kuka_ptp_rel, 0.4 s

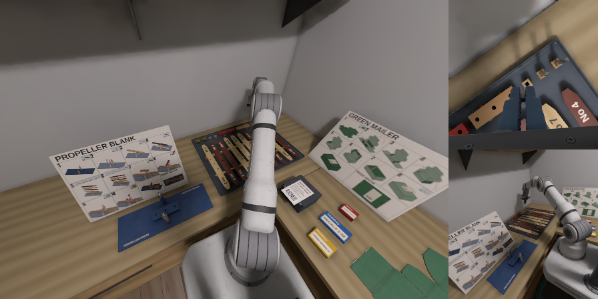R joints 33 54 52 2 54 -6, 730 -419 124, 30 -16 -94, -46 -89 0, 5. Torso joints 427. Base. Camera -2 117 660, 64 -28 -71, -40 -92 0

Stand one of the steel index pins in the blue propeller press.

PTP_REL {A1 -5.44, A2 -15.07, A3 23.93, A4 -5.81, A5 -8.75, A6 15.52}
GRIP(0.3)
